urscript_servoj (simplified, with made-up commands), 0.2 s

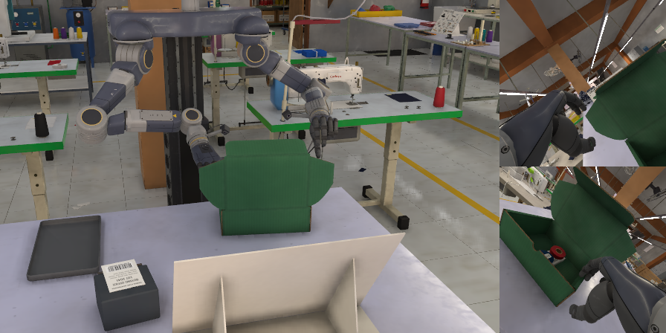R joints 38 56 -113 112 -4 -78 88, 457 -51 83, 30 2 -95, 95 8 30, 56, tips 15 11 124, 24 82 125, 6 82 125, -10 40 67, -21 39 60. L joints 79 55 -96 101 33 -6 22, 584 224 218, 70 -27 -66, -61 24 -75, 53, tips 15 -13 124, 24 -81 125, 6 -81 125, -9 -40 66, -22 -39 60. Torso joints 701. Base. Camera 1885 -482 732, -87 33 -36, 35 94 0
right: servoj([0.6575, 0.9834, -1.9708, 1.9552, -0.0753, -1.3548, 1.5287])
right: rq_move(106)
right: set_thumb([0.015, 0.011, 0.124])
right: set_index([0.024, 0.082, 0.125])
right: set_middle([0.006, 0.082, 0.125])
right: set_ring([-0.010, 0.040, 0.067])
right: set_little([-0.021, 0.039, 0.060])
left: servoj([1.3778, 0.9641, -1.6801, 1.7647, 0.5696, -0.1057, 0.3855])
left: rq_move(113)
left: set_thumb([0.015, -0.013, 0.124])
left: set_index([0.024, -0.081, 0.125])
left: set_middle([0.006, -0.081, 0.125])
left: set_ring([-0.009, -0.040, 0.066])
left: set_little([-0.022, -0.039, 0.060])
set_torso([0.701])
set_base([0.000, 0.000, 0.0000])

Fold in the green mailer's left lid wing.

right: servoj([0.6551, 0.9814, -1.9675, 1.9299, -0.0341, -1.3321, 1.5176])
right: rq_move(111)
right: set_middle([0.006, 0.079, 0.128])
right: set_little([-0.021, 0.040, 0.059])
left: servoj([1.2749, 1.1610, -1.7064, 1.6321, 0.6895, -0.0605, 0.4626])
left: rq_move(100)
left: set_thumb([0.015, -0.010, 0.124])
left: set_index([0.024, -0.083, 0.125])
left: set_middle([0.006, -0.083, 0.125])
left: set_little([-0.021, -0.039, 0.060])
set_base([0.000, 0.000, -0.0004])
